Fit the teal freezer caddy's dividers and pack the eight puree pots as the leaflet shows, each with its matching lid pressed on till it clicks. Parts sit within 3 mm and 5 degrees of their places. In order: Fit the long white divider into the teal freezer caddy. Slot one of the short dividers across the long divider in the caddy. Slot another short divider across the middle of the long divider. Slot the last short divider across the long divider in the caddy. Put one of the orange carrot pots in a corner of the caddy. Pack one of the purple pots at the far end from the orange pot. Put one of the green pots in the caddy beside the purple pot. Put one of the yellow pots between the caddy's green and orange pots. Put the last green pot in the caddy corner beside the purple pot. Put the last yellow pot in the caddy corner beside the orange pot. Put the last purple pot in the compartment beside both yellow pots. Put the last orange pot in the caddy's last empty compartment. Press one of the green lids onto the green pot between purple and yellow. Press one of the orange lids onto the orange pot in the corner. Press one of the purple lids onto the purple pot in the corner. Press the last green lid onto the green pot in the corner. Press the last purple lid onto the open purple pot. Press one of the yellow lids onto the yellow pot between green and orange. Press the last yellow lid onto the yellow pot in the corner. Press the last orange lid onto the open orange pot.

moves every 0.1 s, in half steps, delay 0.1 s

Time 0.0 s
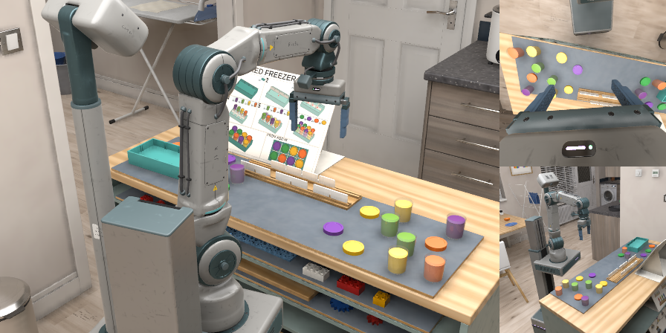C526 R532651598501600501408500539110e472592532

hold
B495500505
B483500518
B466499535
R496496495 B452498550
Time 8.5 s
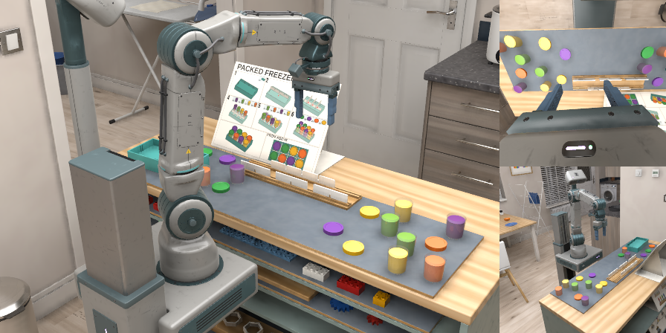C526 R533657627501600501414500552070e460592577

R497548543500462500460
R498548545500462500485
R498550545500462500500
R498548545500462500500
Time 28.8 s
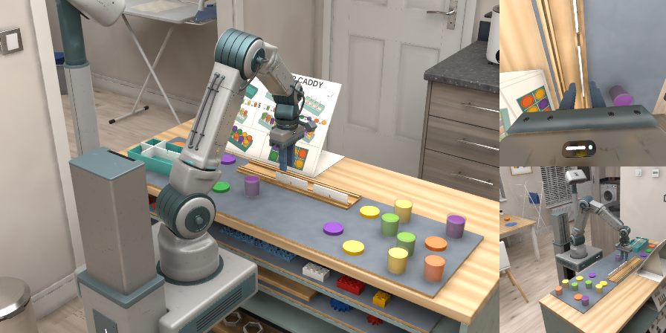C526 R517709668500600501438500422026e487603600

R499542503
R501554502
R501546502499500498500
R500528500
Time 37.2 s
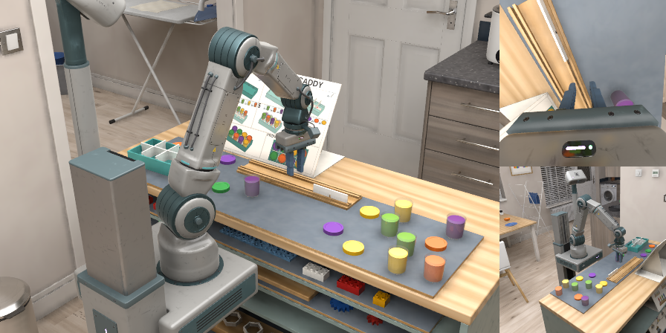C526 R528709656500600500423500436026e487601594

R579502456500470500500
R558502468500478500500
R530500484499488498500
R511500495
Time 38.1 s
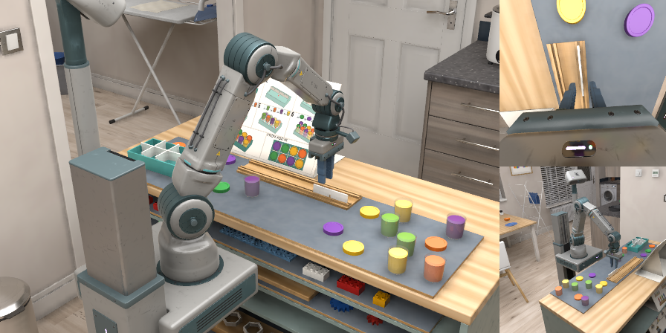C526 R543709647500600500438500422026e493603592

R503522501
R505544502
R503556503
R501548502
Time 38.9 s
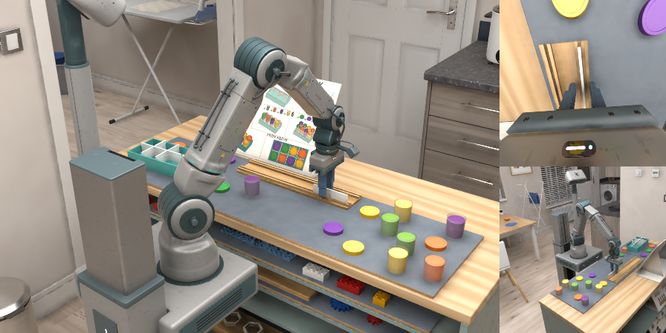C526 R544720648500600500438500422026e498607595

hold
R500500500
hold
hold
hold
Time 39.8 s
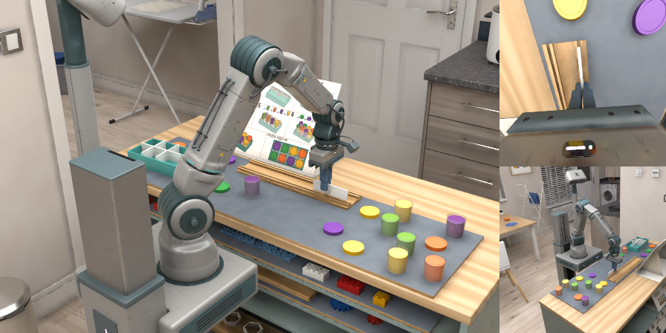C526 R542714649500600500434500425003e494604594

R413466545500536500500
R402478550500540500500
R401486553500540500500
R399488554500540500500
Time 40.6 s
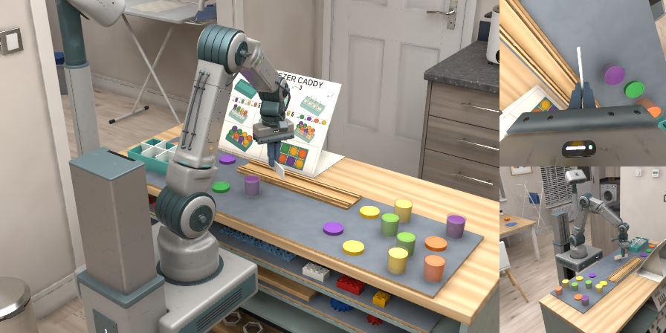C526 R502706670501600500404500471003e476599600

R401490553500542500500
R398492552500540500500
R399496554500540500500
R399498554500540500500
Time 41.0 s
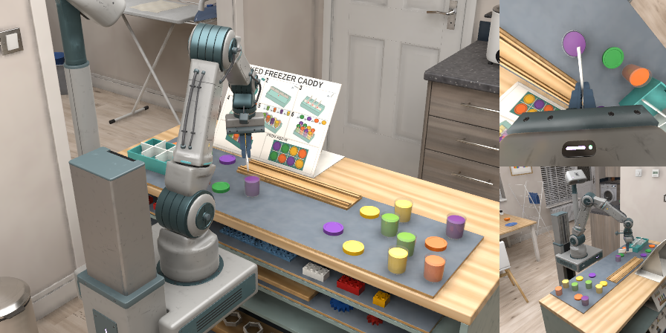C526 R481704680500600499400500499003e470600606

R399498554503540501500
R399500554503540501500
R398500552502540499500
R399500554500540500500
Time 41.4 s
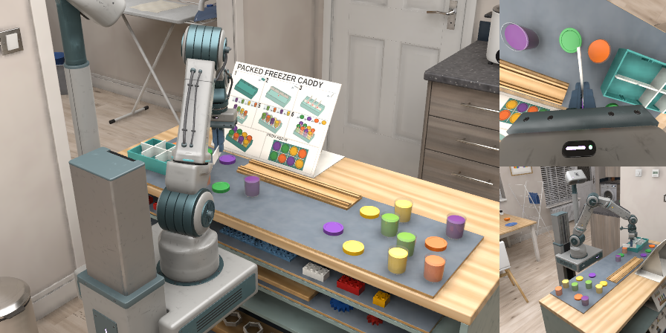C526 R461704691500600500404500527003e464603614

R399500554500542500500
R405502551500540500500
R420508542502534499500
R441514530502526499500
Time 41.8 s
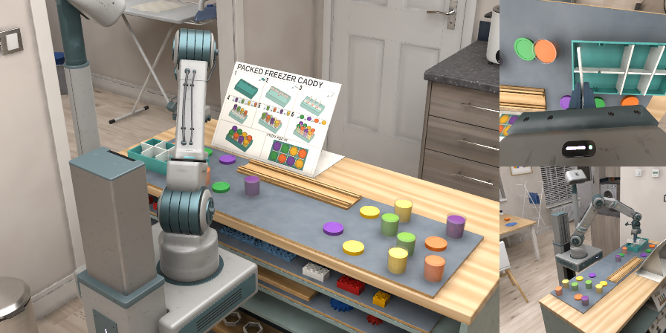C526 R441705702500600499415501552003e457607624

R468512516
R489506505501504502500
R500500500
hold
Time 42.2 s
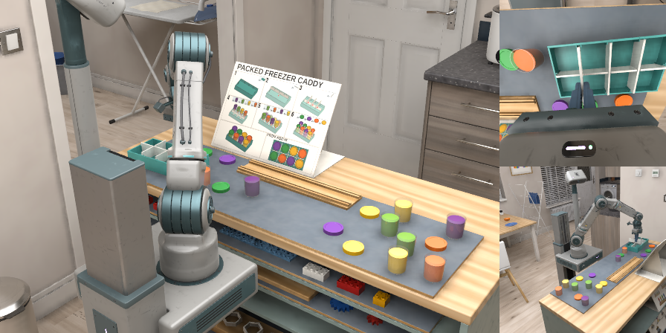C526 R437706704500600500418500557003e455609626

hold
hold
hold
R499504498
R499510498
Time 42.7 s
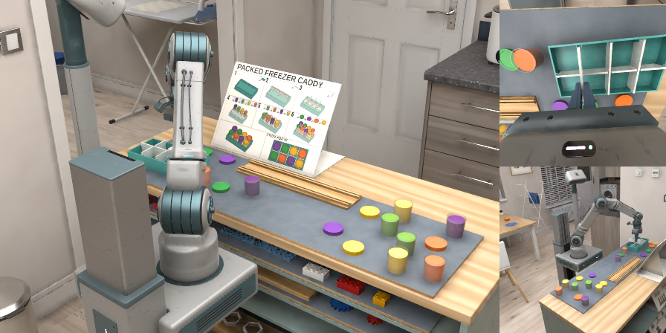C526 R437706704500600500418500557003e455609626

R499516498
R500520500e506506508
R500526500e508508512
R502532499
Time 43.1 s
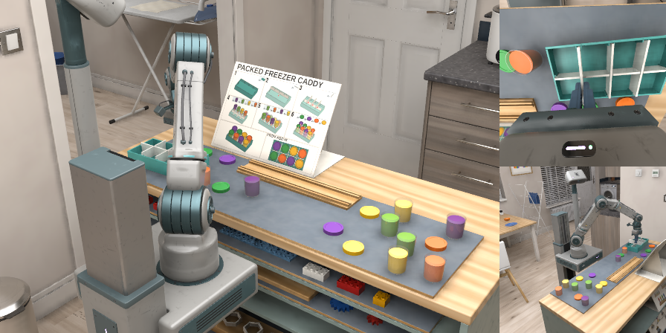C526 R437711704500600500418500557003e456610628

R502534499
R500532500
R500520500
hold
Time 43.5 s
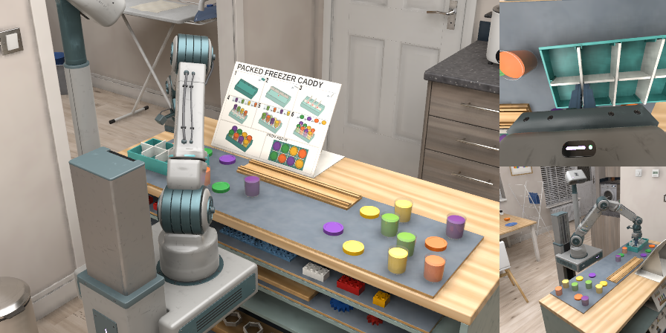C526 R437716704500600500418500557003e456612630

hold
R500502500500500500519
hold
hold
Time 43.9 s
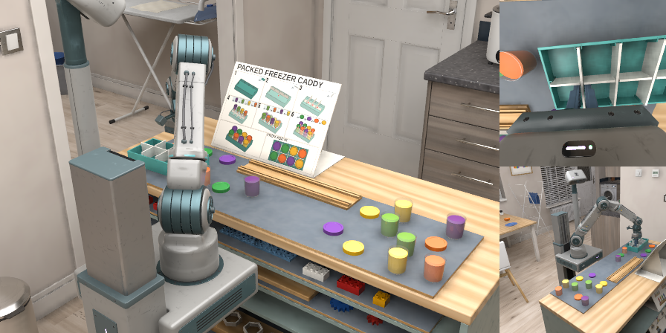C526 R437717704500600500418500557022e456612631

R500498500
hold
hold
hold
R500474500
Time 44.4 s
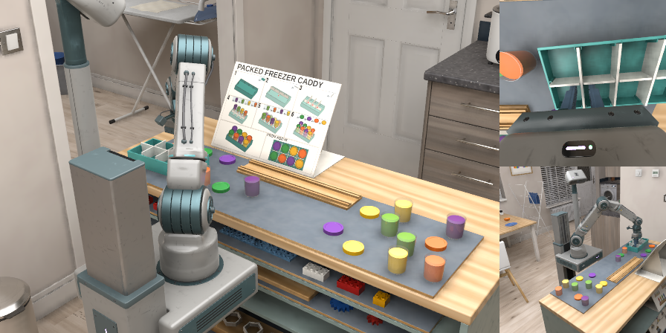C526 R437717704500600500418500557022e456612631

R501450497500498500540
R508446483500486500540
R518464468500472500538
R525482458500464500500
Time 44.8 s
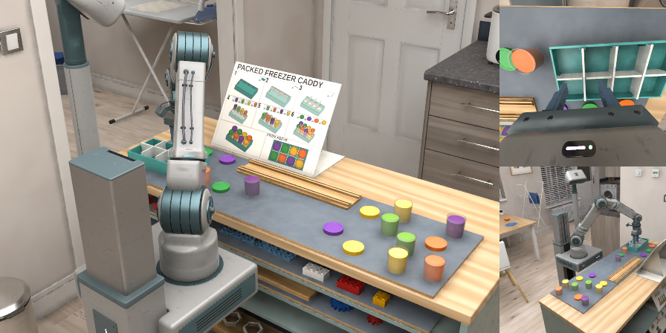C526 R439708701500600500413500549065e457608625

R527492453500462500500
R528500450498462501500
R529502448498460501500
R530502449500462500500
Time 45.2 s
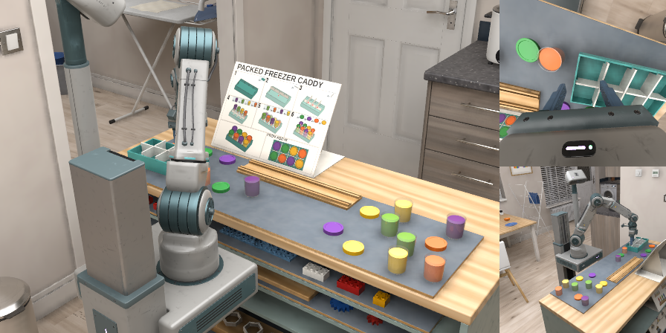C526 R444707691500600500403500524065e460603616

R528502450500462500500
R528502450500462500500
R528502450498462501500
R525502454498466501500
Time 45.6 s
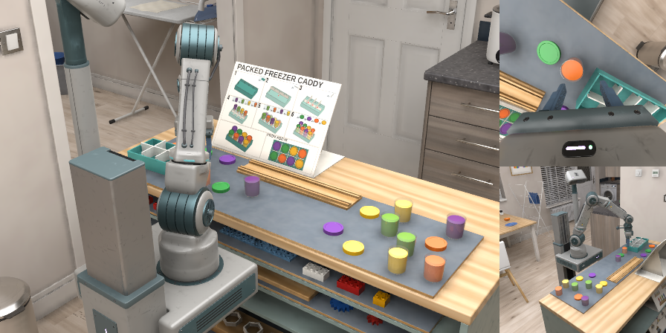C526 R450707681500600501400500497065e462599608

R522502460499470498500
R514502476499482498500
hold
R502500499
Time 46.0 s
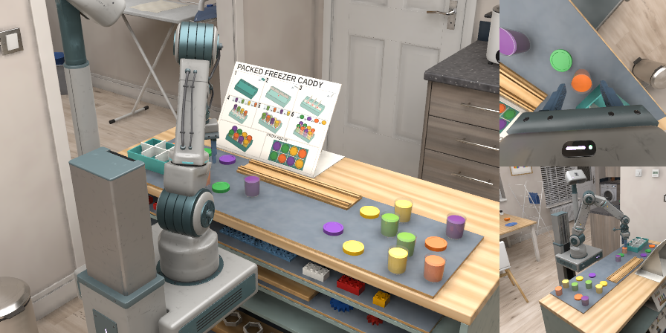C526 R453708675500600500402500483065e462598604

hold
hold
hold
R502516505
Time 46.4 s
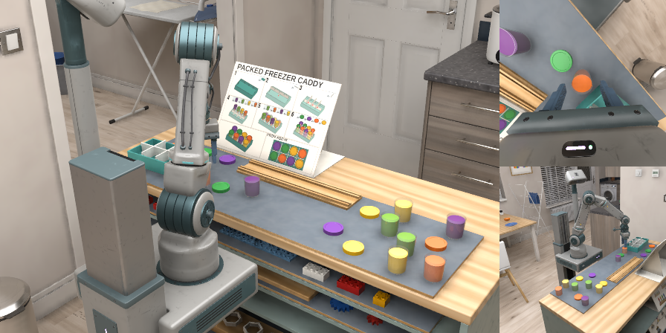C526 R453708675500600500401500483065e462598604

R503532507
R503542507
R502536504
R500522500
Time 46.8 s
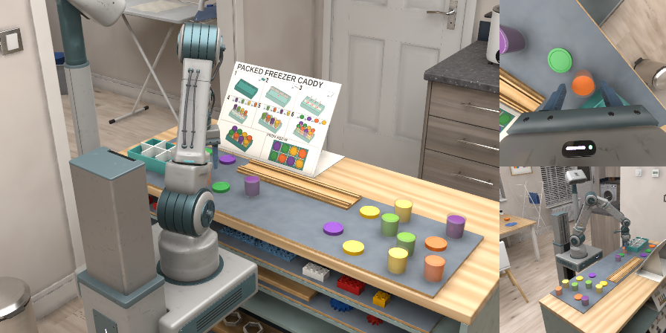C526 R454715676500600500401500483065e464600609

hold
hold
R499500498500500500469
hold
hold
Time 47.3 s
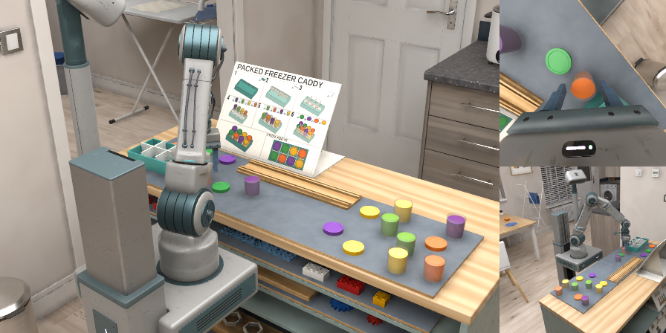C526 R453716676500600500401500483051e464600610

hold
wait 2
R500492500
R500478500
R499446503
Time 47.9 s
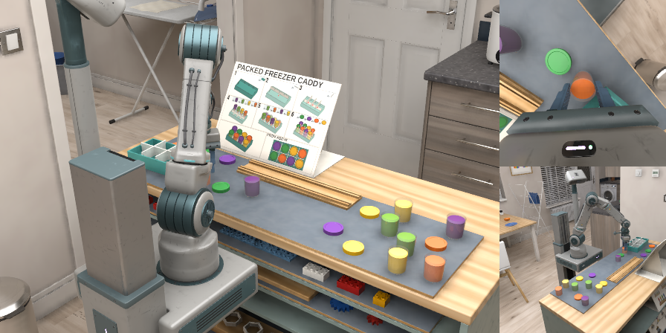C526 R453715676500600500401500483047e464600608

R498418510
R488420538
R477442571
R470474599
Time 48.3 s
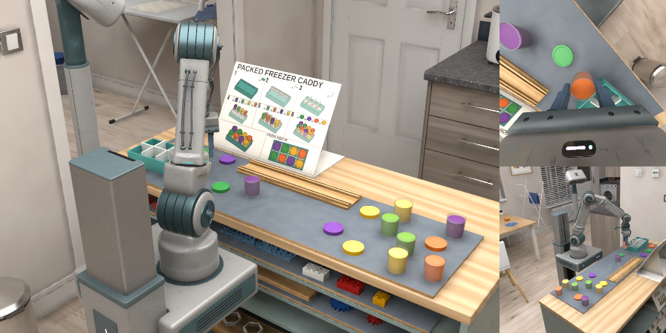C526 R452701681500600500401500483047e462599607

R469494602
R472508585
R480514564
R489510534
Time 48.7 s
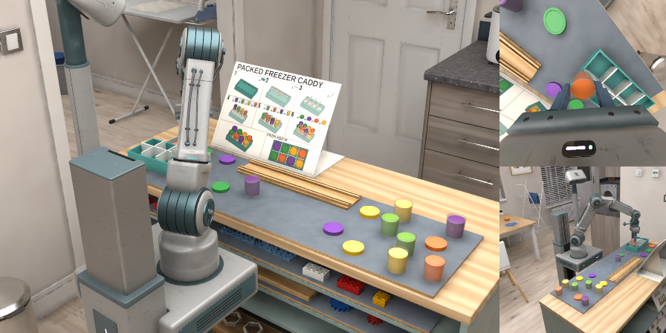C526 R446700700500600499401500483047e463607622

hold
R500498500
hold
hold
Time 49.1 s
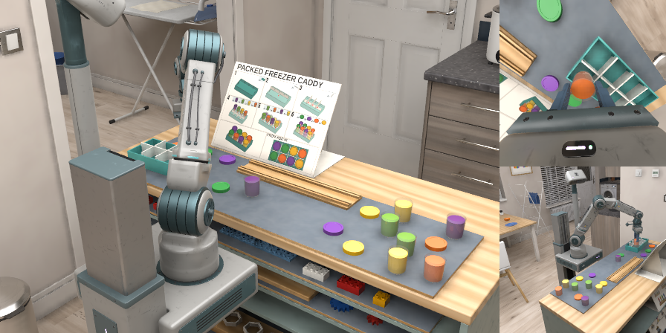C526 R445700703500600500401500483047e463607623

hold
hold
R501518497
R501534497
